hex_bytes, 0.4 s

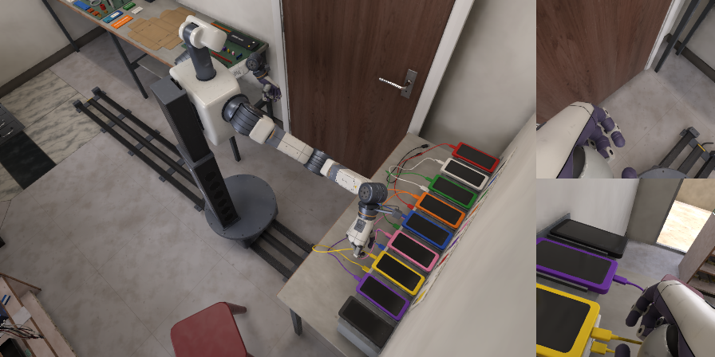R 228 1172 430, 25 93 -28, -72 -2 -69, 11, tips 17 28 106, 17 66 108, 6 44 74, -10 39 65, -22 39 59. L -114 1263 1285, -14 74 -66, -81 -46 -35, 14, tips 17 -26 106, 17 -67 108, 7 -43 74, -10 -40 66, -21 -39 60. Base. Camera 2104, -9 84 54, 99 10 0

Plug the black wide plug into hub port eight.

76576D5F78208017B2D798037DB80980381D802800800800800800800800800800800800800800800800D94800800800800800800800800800800800800800800800800800800
